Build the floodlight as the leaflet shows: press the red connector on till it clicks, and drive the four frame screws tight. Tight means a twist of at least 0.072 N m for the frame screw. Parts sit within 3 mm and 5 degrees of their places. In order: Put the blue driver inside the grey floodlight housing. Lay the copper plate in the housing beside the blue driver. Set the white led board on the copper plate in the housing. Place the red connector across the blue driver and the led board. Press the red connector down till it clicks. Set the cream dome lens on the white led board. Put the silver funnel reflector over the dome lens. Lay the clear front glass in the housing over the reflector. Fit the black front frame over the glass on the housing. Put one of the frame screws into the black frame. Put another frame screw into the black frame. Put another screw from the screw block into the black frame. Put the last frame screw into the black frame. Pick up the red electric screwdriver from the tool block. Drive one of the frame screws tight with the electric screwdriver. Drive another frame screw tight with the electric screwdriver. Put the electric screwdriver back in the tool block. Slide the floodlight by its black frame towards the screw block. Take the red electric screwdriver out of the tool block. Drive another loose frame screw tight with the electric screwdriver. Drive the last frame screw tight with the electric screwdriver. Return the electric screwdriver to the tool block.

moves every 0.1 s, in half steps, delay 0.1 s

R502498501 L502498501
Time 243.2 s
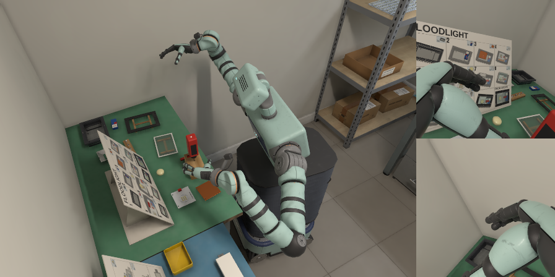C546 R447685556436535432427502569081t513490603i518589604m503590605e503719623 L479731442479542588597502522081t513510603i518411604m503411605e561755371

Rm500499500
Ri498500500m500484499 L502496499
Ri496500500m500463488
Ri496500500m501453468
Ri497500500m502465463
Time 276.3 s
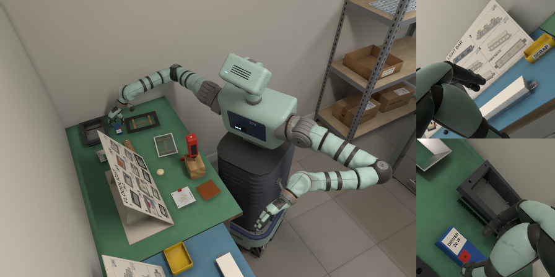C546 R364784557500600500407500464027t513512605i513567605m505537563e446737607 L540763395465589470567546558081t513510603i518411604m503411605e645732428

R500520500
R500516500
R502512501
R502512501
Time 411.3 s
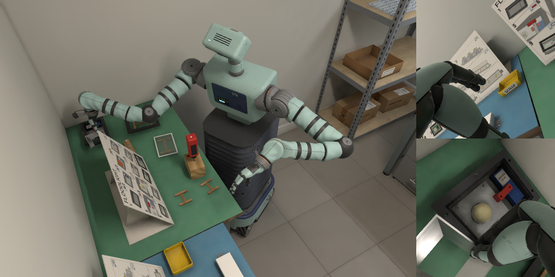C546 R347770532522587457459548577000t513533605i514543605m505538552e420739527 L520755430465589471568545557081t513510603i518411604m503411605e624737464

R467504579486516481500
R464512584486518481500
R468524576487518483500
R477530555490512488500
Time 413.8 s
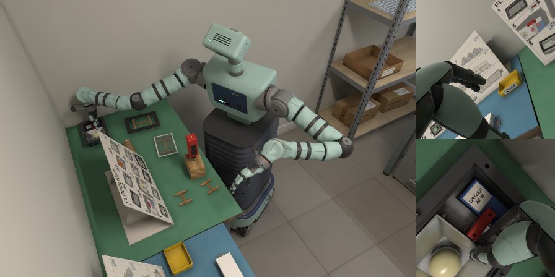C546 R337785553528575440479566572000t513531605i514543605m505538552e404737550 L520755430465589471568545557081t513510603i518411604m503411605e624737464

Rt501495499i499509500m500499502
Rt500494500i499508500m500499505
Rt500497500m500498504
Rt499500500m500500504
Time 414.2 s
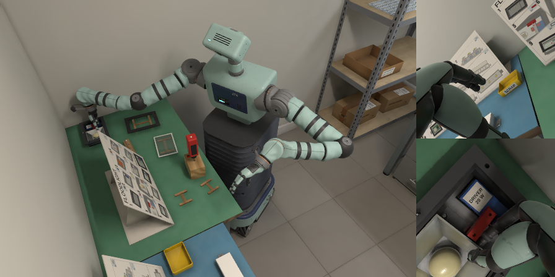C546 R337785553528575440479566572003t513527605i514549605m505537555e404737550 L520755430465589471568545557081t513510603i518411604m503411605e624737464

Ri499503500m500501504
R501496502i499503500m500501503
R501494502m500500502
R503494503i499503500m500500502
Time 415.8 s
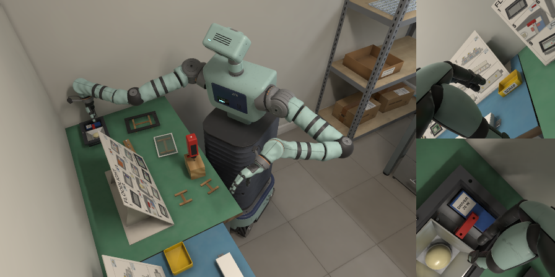C546 R336773557528575440479566573004t513527605i513552606m505536562e402730551 L520755430465589471568545557081t513510603i518411604m503411605e624737464

R503494495504496505500
R505492488509490510500
R508492483513486515500
R509492481514482519500
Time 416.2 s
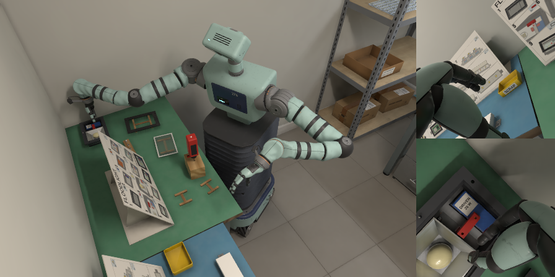C546 R336773556527578444474562574004t513527605i513552606m505536562e403731548 L520755430465589471568545557081t513510603i518411604m503411605e624737464

R508490477516480520500
R508490477517480522500e531544472
R508490477517480522500
R510490476517480522500
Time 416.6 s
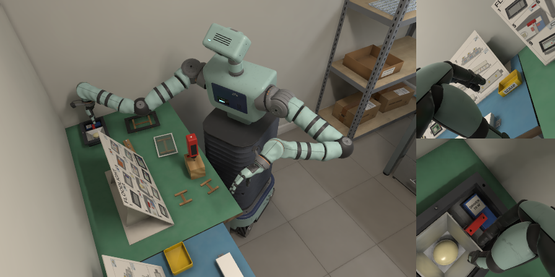C546 R337772551521588457454547576004t513527605i513552606m505536562e410740540 L520755430465589471568545557081t513510603i518411604m503411605e624737464

R510492476517480522500
R508492477516480520500
R508492477516480520500
R510492476517480522500
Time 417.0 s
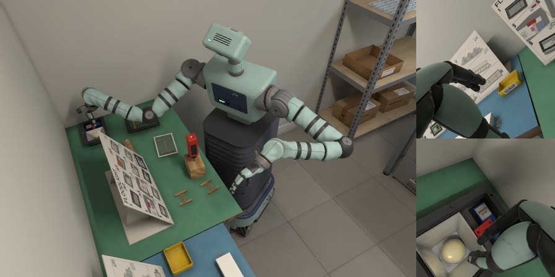C546 R338770546510596472436528572004t513527605i513552606m505536562e418749536 L520755430465589471568545557081t513510603i518411604m503411605e624737464

R510492476517480522500
R508492477516480520500
R508494479516482518500
R508494483513484517500
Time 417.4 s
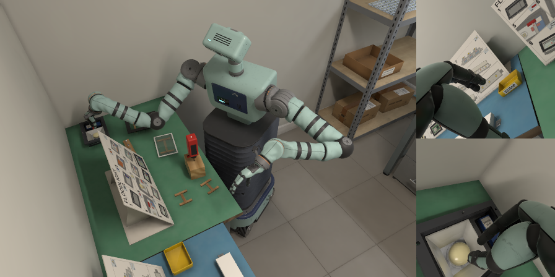C546 R340769540496599488422504562004t513527605i513552606m505536562e426761536 L520755430465589471568545557081t513510603i518411604m503411605e624737464

R507496488510486514500
R503496491507492510500
R503496495504496505500
hold
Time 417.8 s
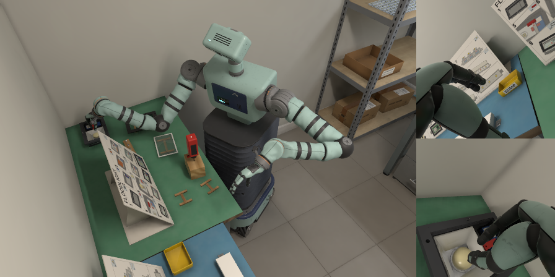C546 R341768537487599495417492555004t513527605i513552606m505536562e429764538 L520755430465589471568545557081t513510603i518411604m503411605e624737464

hold
hold
hold
R499498504
hold
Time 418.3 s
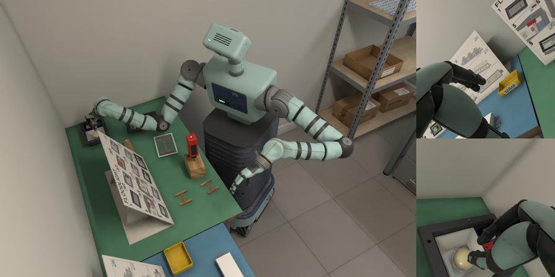C546 R341768537487599495417492554004t513527605i513552606m505536562e429765538 L520755430465589471568545557081t513510603i518411604m503411605e624737464

R499498504
hold
hold
hold
R501490504 L501490502
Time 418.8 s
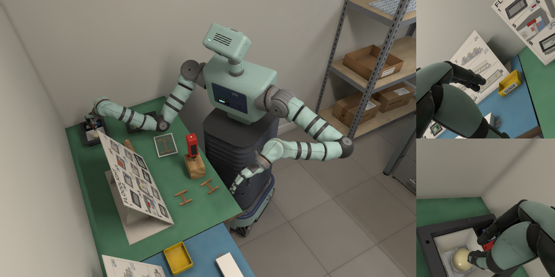C546 R341768537487599495417492554004t513527605i513552606m505536562e429765538 L520755430465589471568545557081t513510603i518411604m503411605e624737464

R501476504498500501500e507468489 L501476504498500501500e499484502
R501460502e518438482 L503460503e500470506
R503446503e518424482 L504448505e497458505
R503446503e514426483 L504444505e496454501
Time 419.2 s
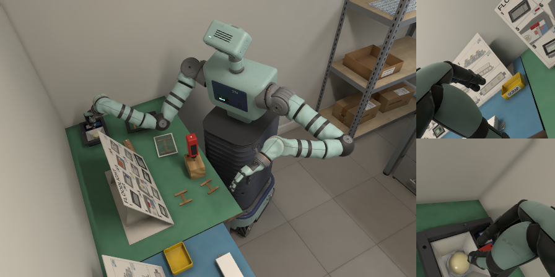C546 R340763537487599494417492555004t513527605i513552606m505536562e431757536 L520750430465589470568546557081t513510603i518411604m503411605e625733465

R501452502e512434490 L501450502e496460501
R500462500e510440497 L498460501e497464503
R500462500e510440497 L498462501e497464503
R500468500e510444499 L500466500e497470505
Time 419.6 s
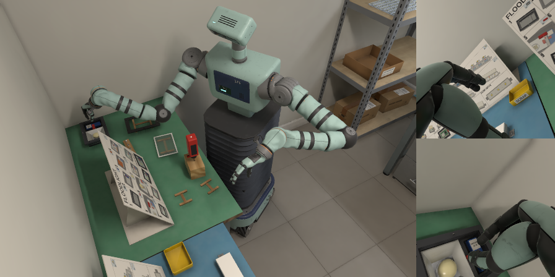C546 R341752538487599494417492555004t513527605i513552606m505536562e434739533 L520738430465589471568546557081t513510603i518411604m503411605e624721465

R501482502e510458499 Le495484506
R501496502502500499500e506480498 L501496502502500499500
Re501496498
hold
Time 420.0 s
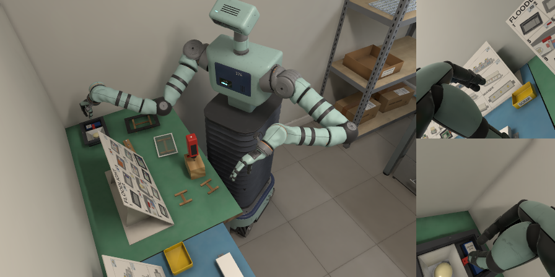C546 R341749538487599495417492554004t513527605i513552606m505536562e435733533 L520735430465589471568545557081t513510603i518411604m503411605e624719466

hold
hold
B502503496
B507514486
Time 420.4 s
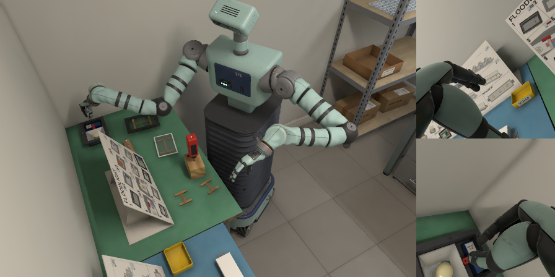C546 R340749538487599495417492555004t513527605i513552606m505536562e436733533 L520735430465589471568545557081t513510603i518411604m503411605e624718465

B514527474
B521538463
B524544457
B524544457
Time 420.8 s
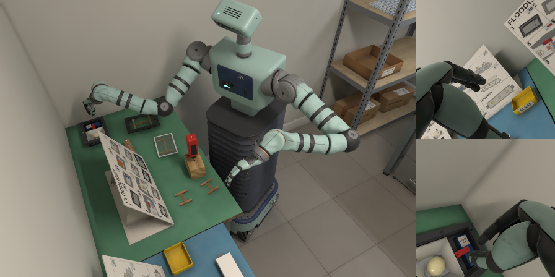C546 R345749542487599496422492562004t513527605i513552606m505536562e441733527 L514735418463589475573545551081t513510603i518411604m503411605e620718440

B521538463
B516528472
B508514486
hold
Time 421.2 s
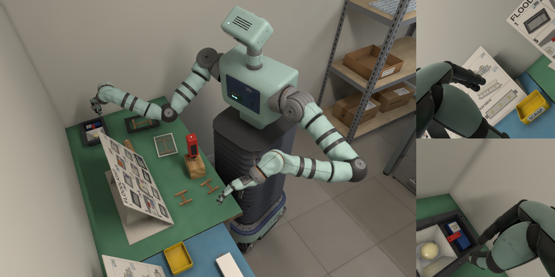C546 R352748543486599498428491569004t513527605i513552606m505536562e443733523 L508736404460589479578545544081t513510603i518411604m503411605e616718422

hold
hold
hold
hold
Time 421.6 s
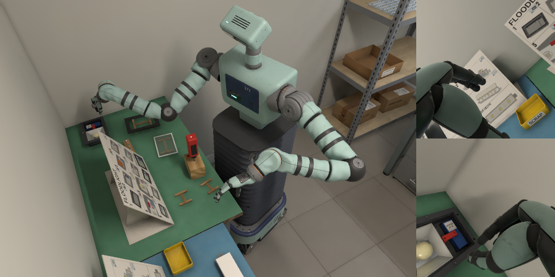C546 R351749546486599497429492570004t513527605i513552606m505536562e444733522 L506735406460589478578545543081t513510603i518411604m503411605e616718421

hold
hold
hold
Ri500501500
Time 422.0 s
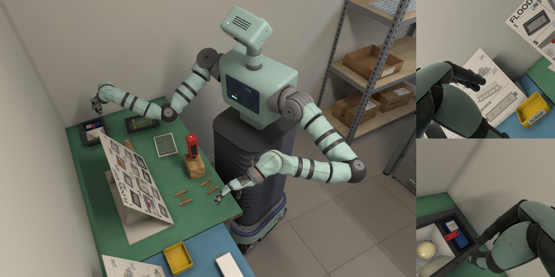C546 R351749545486599498429492570004t513527605i513552606m505536562e444733522 L507735404460589479578545543081t513510603i518411604m503411605e616718420

Rt500490502i499513501m499501506
Rt499470500i500533497m498515524
Rt498455492i502547489m498546534
Rt499455485i504543484m498565522
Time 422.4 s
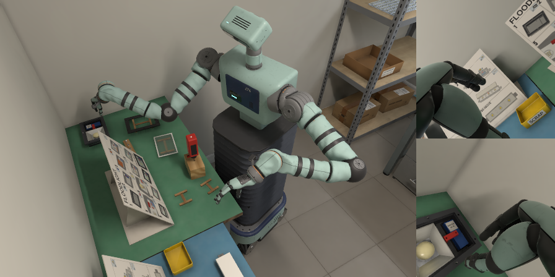C546 R351749545486599498429492570023t512516606i512566606m505539572e444733522 L507735405460589479578545543081t513510603i518411604m503411605e616718421

Rt501468484i504526488m499559503
Ri504512492m501534493
hold
Rt501498497i501502498
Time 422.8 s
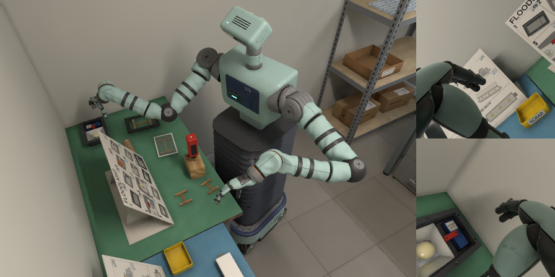C546 R351749545486599498429492570081t512470592i517608591m503607593e444733522 L507735405460589479578545543081t513510603i518411604m503411605e616718421

Rm500501499
R501492510501502504500
R500482527503504510500e498522521
R502470541505504517500e499542544
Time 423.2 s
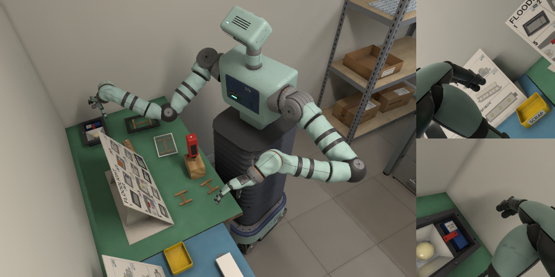C546 R351748546484599498429490570081t513469589i518610590m504610591e444735524 L507735405460589479578545543081t513510603i518411604m503411605e616718421

R505458544507502525500e503556560
R512452534509496531500e508566577
R527454507512484532500e518574597
R545470470515470529500e529574612
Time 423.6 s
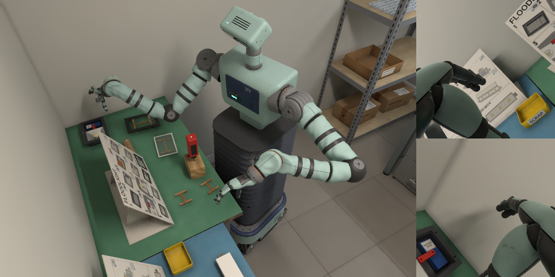C546 R353739554465593505432471568081t513468589i518610590m503611591e446749541 L507735405460589479578545543081t513510603i518411604m503411605e616718421

R572502433516456520500e541570623
R604544407516442506500e554562632
R636588397515434487500e561548634
R668622404515432473500e565532629
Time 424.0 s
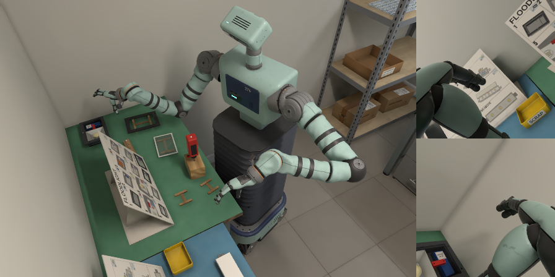C546 R367740540452588503420455541081t513468589i518610589m503611591e454761562 L507735405460589479578545543081t513510603i518411604m503411605e616718421

R691634428513434461500e568518617
R699626460511442453500e564506602
R685604484511454453500e554498584
R652576500508466458500e543494560
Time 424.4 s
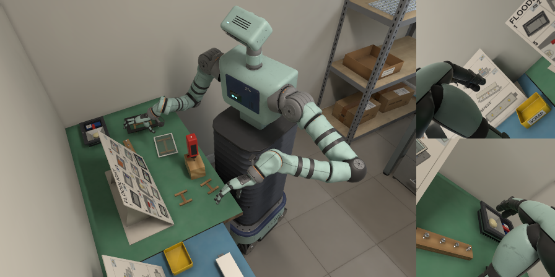C546 R408769524476597496403476494081t513468589i518610589m503611591e469766589 L507735405460589479578545543081t513510603i518411604m503411605e616718420

R604546507505476469500e528494540
R552520505501488483500e513496517
Re503500503
hold
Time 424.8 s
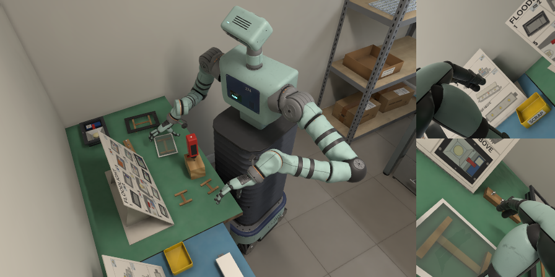C546 R433780525498600498403497475081t513468589i518610589m503611591e475764599 L507735405460589479578545543081t513510603i518411604m503411605e615719420

hold
hold
hold
hold
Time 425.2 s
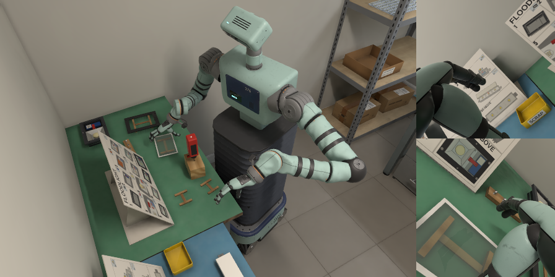C546 R433780525499600498403498475081t513468589i518610589m503611591e475764599 L507735405460589479578545543081t513510603i518411604m503411605e616718420

R502498499
hold
hold
hold
R498514501
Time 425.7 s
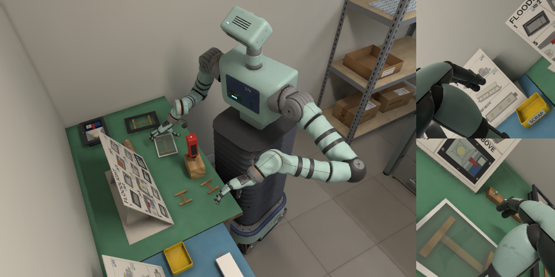C546 R433781524499600498403498475081t513468589i518610589m503611591e475765598 L507735405460589479578545543081t513510603i518411604m503411605e616718420

R496532499502500499500
R498534499
R498528499500502500500
R498514501
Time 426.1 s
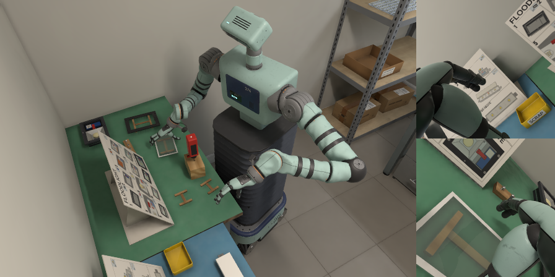C546 R432788523499600499403499476081t513468589i518610589m503611591e475764600 L507735405460589479578545543081t513510603i518411604m503411605e616718420

R501502502
hold
Rt499503503i500497503m500497503
Rt499508507i500492507m500492507
R501498502t500508508i500497503m500498502
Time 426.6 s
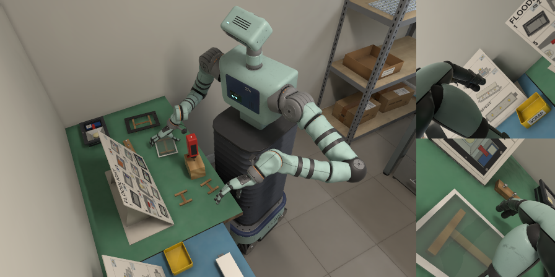C546 R432788524499600499403499476081t513471592i518607593m503608594e475764600 L507735405460589479578545543081t513510603i518411604m503411605e616718420

Rt500503502i500498501m500499500
Ri500495503m500495503
Rt500500499i500494504m500495504
Rt500501501m500495504
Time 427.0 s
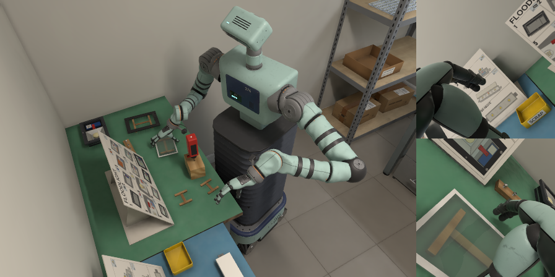C546 R432788524499600499403499476081t513475594i518603596m503604596e475764600 L507735405460589479578545543081t513510603i518411604m503411605e616718420

Rt500502502
Rt500503502
Rt500502501m500499500
Rt500503501i500497502m500497501
Rt500500501i500500501m500499500
Rt500502501i500499500
R501504502t500500501i500501499m500501500
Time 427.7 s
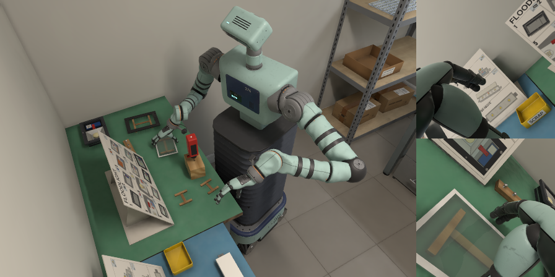C546 R432788524499600499403499476081t513479597i518598599m503599599e475764600 L507735405460589479578545543081t513510603i518411604m503411605e616718420

R501508502
R501510502t500499500
R501510502
hold
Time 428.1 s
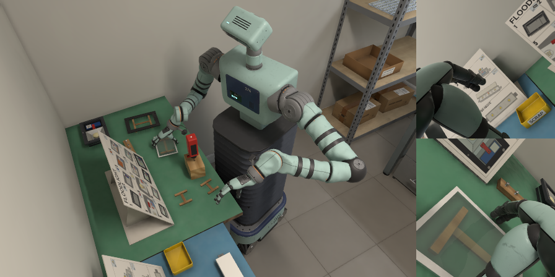C546 R432790523499600499403499476081t513479598i518599598m503600599e475764600 L507735405460589479578545543081t513510603i518411604m503411605e616718420

hold
Rt500503501i500498501m500497502
Rt500506502i500496502m500495503
Rt500505502i500496502m500495503
Ri500497502m500495503
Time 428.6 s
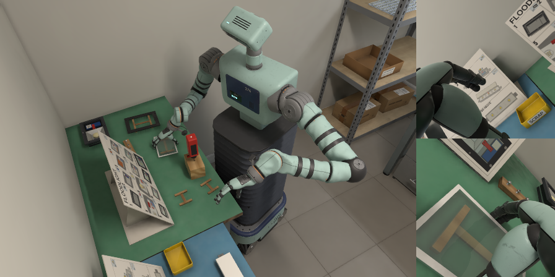C546 R432791524499600499403499476081t513481599i518597599m504597601e475763601 L507735405460589479578545543081t513510603i518411604m503411605e616718420

Ri500501500m500500499
Rt500500499i500501500m500499500
Rt500504501i500497501m500497500
Rt500508503i500494502m500495502
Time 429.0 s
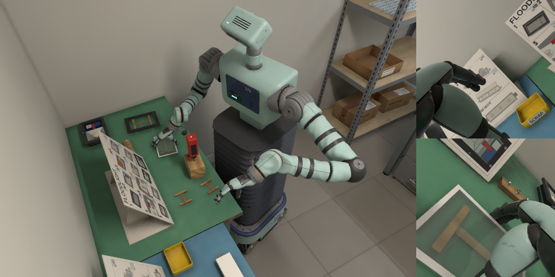C546 R432791524499600499403499476081t513484600i518597600m504596602e475763601 L507735405460589479578545543081t513510603i518411604m503411605e616718420

Rm500495501
Rt500509503i500495502m500494502
Ri500495502
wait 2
R501496502
R501494502e494496502
R501488502
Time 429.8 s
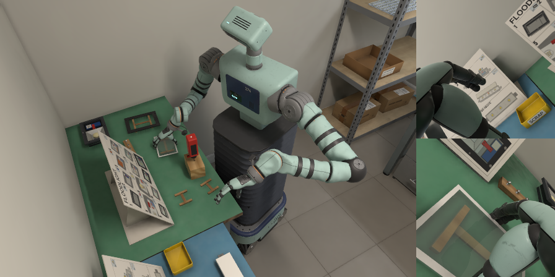C546 R432791524499600498403499476081t513486601i518595600m504595603e475763601 L507735405460589479578545543081t513510603i518411604m503411605e616718420

R501484502
R502484501
R502484501
hold
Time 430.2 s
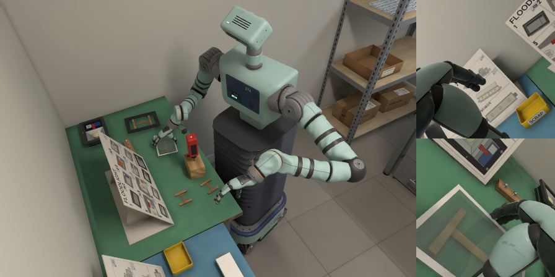C546 R433788524499600498403499476081t513486601i518595600m504595603e475763600 L507735405460589479578545543081t513510603i518411604m503411605e616718420

hold
hold
R481490512
R461482524500498500500
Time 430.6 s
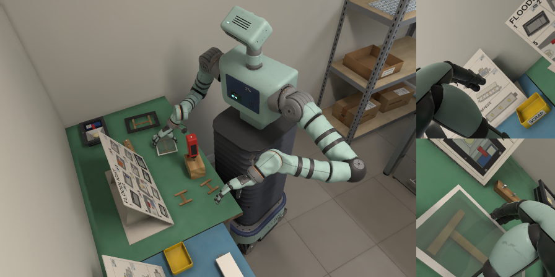C546 R431787525499600499403499476081t513486601i518595600m503595603e474763601 L507735405460589479578545543081t513510603i518411604m503411605e616718420

R444476536502496499500e462472528
R429474542e455464532
R419472543502498499500t499507502i500494502
R414472540502496501500
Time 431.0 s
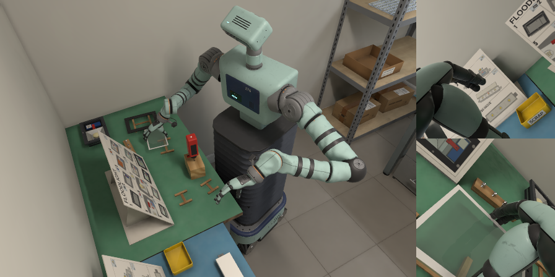C546 R418783532500600500404500474081t513486601i518595600m503595603e468758605 L507735405460589479578545543081t513510603i518411604m503411605e616718420

R411474537502496501500
R410474533502496501500
R408476527503496503500
R405480524503494503500
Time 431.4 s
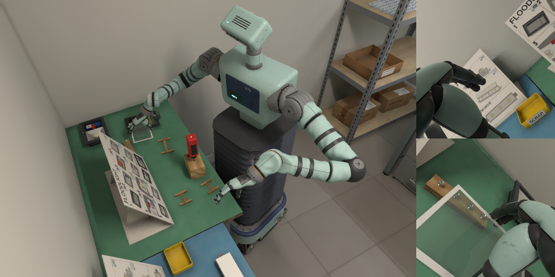C546 R397778539500600502404500470081t513486601i518594601m503594603e457749609 L507735405460589479578545543081t513510603i518411604m503411605e616718420

R406482522505494503500
R406482520503496503500
R405484518503496503500
R405486516503496503500
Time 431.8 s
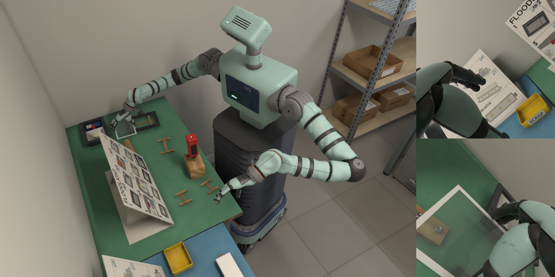C546 R376775544499600504406500467081t513486601i518594601m503594603e447742607 L506735405460589479578545543081t513510603i518411604m503411605e616718420

R404488514503496503500
R403490512505494503500
R405490512506496505500
R407492511504496505500
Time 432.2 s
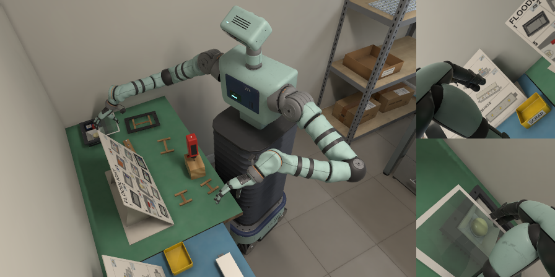C546 R353773547498600507407501463081t513486601i518594601m503594603e436736598 L506735405460589479578545543081t513510603i518411604m503411605e616718420

R415500509503496503500
R431510506503496503500
R461520501
R487526500
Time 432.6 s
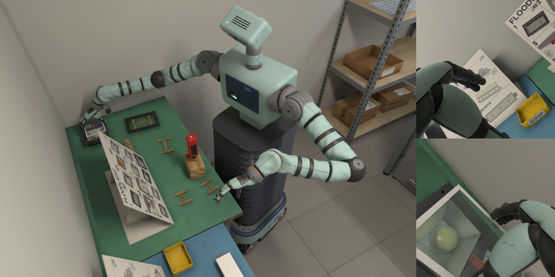C546 R336775549497600508408500460081t513486601i518594601m503594603e427730583 L506735405460589479578545543081t513510603i518411604m503411605e616718421

R500518500
hold
hold
R504496499501500502500
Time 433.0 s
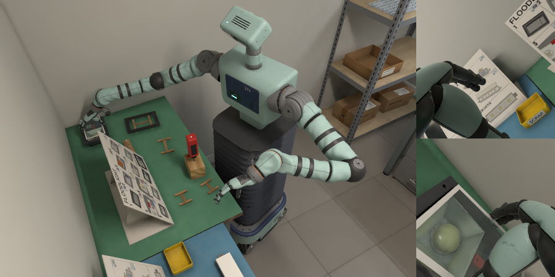C546 R335778549496600509408499460081t513486601i518594601m503594603e426730580 L506735405460589479578545543081t513510603i518411604m503411605e616718421

L502498499
Rt498507502i500493503
hold
hold
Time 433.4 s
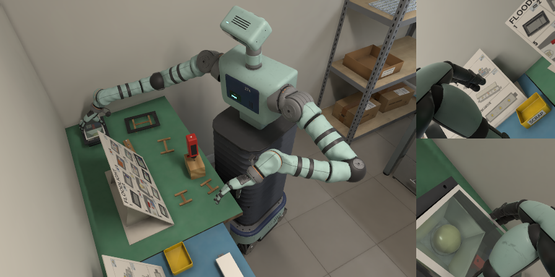C546 R335779549495599509408499460081t513485601i518594601m503594603e427730580 L506735405460589479578545543081t513510603i518411604m503411605e616718421

hold
hold
R504494499
hold
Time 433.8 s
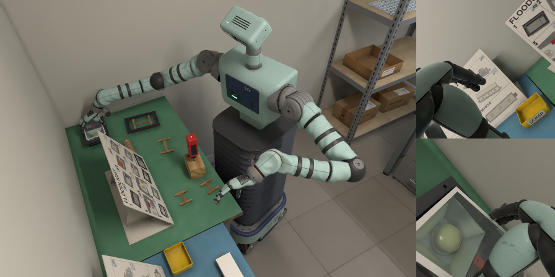C546 R335779549495599509408499460081t512485601i518594601m503594603e427730580 L506735405460589479578545543081t513510603i518411604m503411605e616718421

hold
Rt500508502i499494502
R502498501
R503500503500502500500
R502502501500504500500
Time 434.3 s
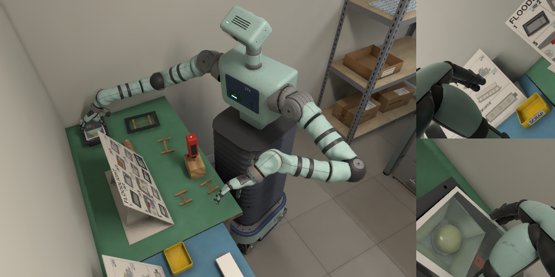C546 R335779549495599509408499461081t512486601i517594601m503594603e427730580 L506735405460589479578545543081t513510603i518411604m503411605e616718421

R502504499501502502500
R504502499
R504500499498500501500
hold
